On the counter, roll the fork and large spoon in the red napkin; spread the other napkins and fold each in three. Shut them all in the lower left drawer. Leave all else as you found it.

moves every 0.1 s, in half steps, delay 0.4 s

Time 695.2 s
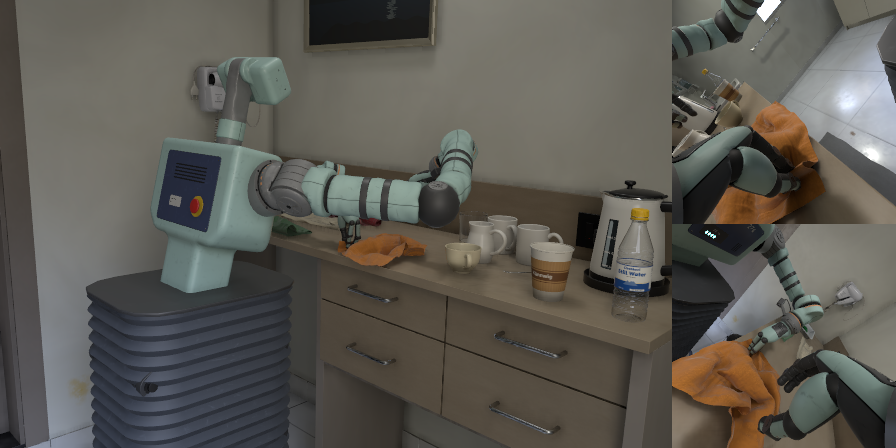C511 R551568657493599512430487571040t512513605i517565605m504565605e552551573 L509597678500600500439500579000t512469606i517459605m503459606e439564743

R469508525497494497500 L472498538
R470510527496494496500 L469496538
R470510527495492497500 L468496536
R469510525496492498500 L470498535
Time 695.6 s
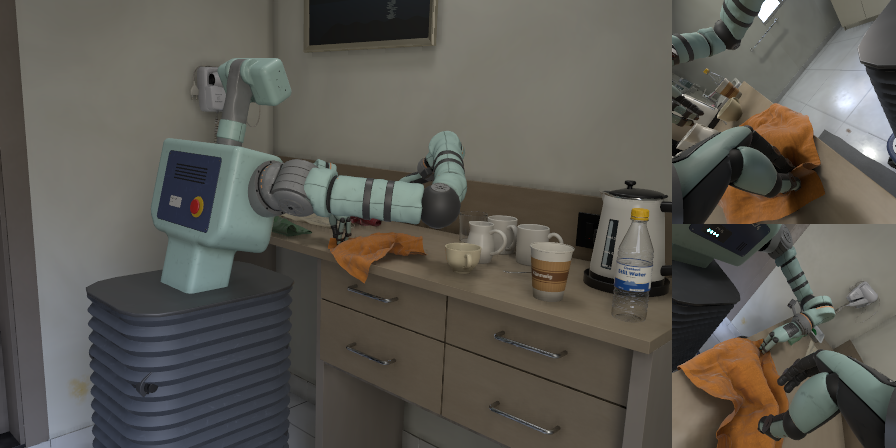C511 R545571663494600507426491567040t512513605i517565605m504565605e554553580 L503597686500600500439500579000t512469606i517459605m503459606e431564748

R469512525497492497500 L468498533
R469514525499490496500 L467498532
R467514524497492497500 L467498532
R470512524497492497500 L468496531
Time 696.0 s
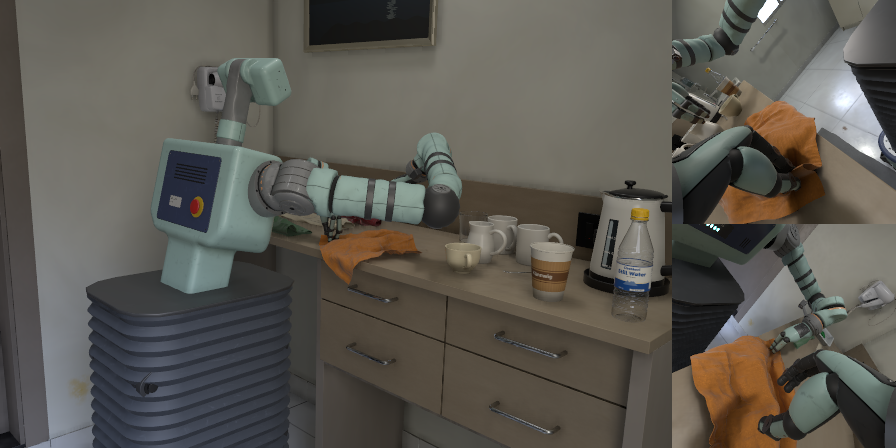C511 R539574669496600503422495562040t512513605i517565605m504565605e555554587 L497597695500600500439500579000t512469606i517459605m503459606e421563751

R473510521500494497500 L473498527
R479508516500496497500 L480498520
R487506509499496499500 L487498512
R491502505 L490498506
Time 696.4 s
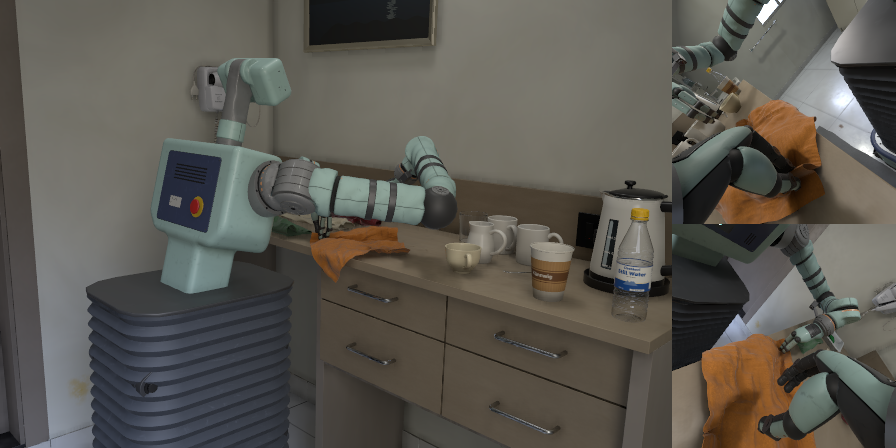C511 R533577674499600501418498557040t512513605i517565605m504565605e555556595 L490597702500600500439500579000t512469606i517459605m503459606e412562754

hold
hold
L499496499
hold
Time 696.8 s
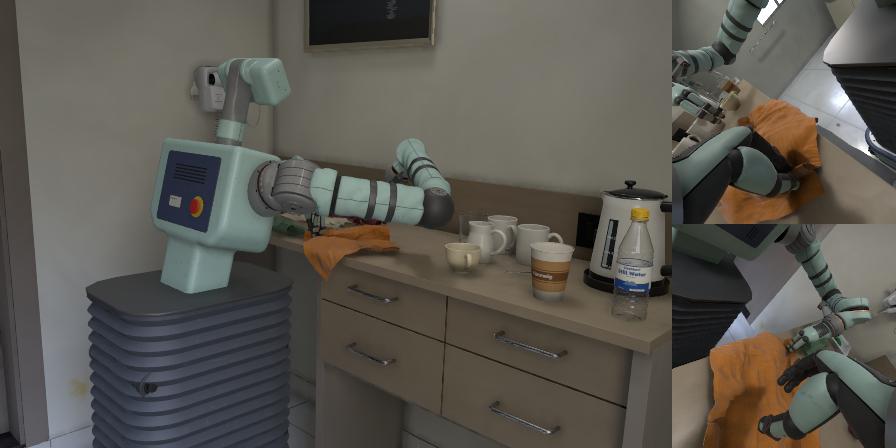C511 R529580678500600500416500554040t512513605i517565605m504565605e555557599 L486597706500600500439500579000t512469606i517459605m503459606e407561755

hold
hold
R500498497
L500496497
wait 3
R500498500500504500500
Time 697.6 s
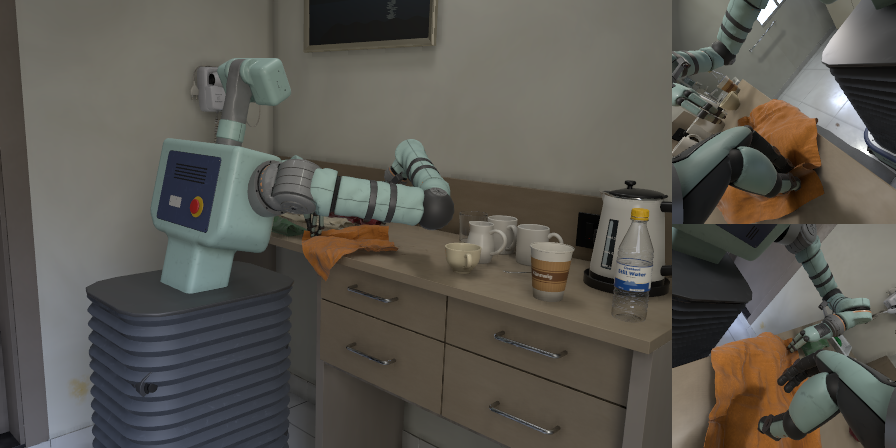C511 R529580678500600500416500554040t512513605i517565605m504565605e555558598 L486597707500600500439500579000t512469606i517459605m503459606e407561755

R503502500500508500500
R504506499500516500500
R507508499501526499500
R510510499501530499500
